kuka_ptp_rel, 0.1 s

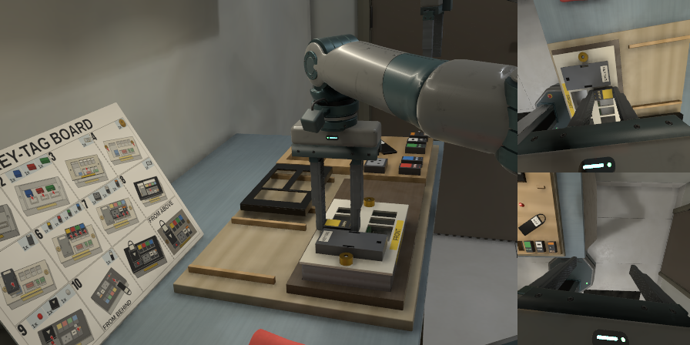R joints 100 62 -79 122 -75 104 -118, 477 -330 216, 0 0 -100, 0 -100 0, 128. L joints 78 79 -75 118 -91 93 -44, 470 469 85, 0 0 -100, 99 12 0, 45. Torso joints 625. Base. Camera 210 1177 469, 46 -81 -36, -88 -46 -7

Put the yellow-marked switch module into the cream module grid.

L: PTP_REL {A1 0.01, A2 -0.07, A3 -0.01, A4 0.02, A5 -0.05, A6 0.07, A7 0.10}
L: GRIP(54.7)
